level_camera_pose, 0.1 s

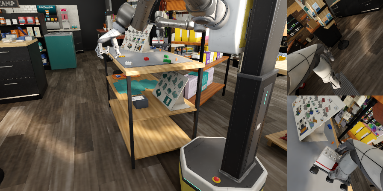R 139 183 1753, 0 100 0, 24 0 97, 57, tips 12 12 134, 25 86 135, 7 86 135, -11 87 131. L -183 177 939, 0 100 0, 100 0 1, 33, tips 14 -17 124, 16 -84 125, 7 -47 80, -11 -44 71. Base. Camera 1167, -1 38 92, 100 2 0
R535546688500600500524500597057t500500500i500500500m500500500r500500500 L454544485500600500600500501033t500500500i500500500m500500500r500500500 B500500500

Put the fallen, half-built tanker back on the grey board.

R535546688500600500524500597043t500536492i498481497m499489498r500496500 Li500501500 B504508498
